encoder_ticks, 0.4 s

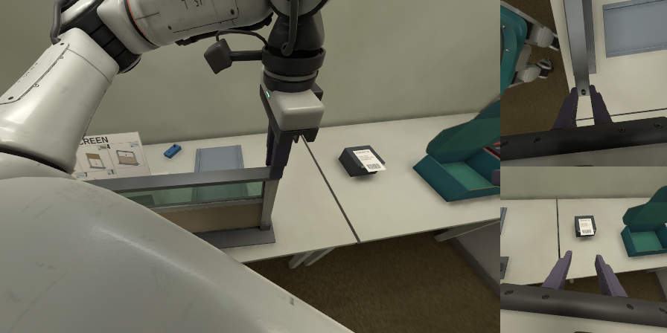R joints -3 123 9 123 -71 37 18, 490 -287 360, 61 25 -75, 38 -93 0, 49. L joints 104 32 -78 114 -70 102 -148, 351 94 324, -1 -1 -100, 81 59 -1, 24. Torso joints 398. Base. Head 28 50. Camera 138 36 583, 57 30 -77, 47 -88 0
2018,3445,2153,3453,1241,2469,2252,49,3235,2407,1157,3348,1251,3204,367,24,398,0,0,2048,2366,2617

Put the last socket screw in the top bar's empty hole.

2018,3445,2152,3453,1240,2468,2253,49,3240,2405,1161,3343,1257,3209,366,24,398,0,0,2048,2365,2617
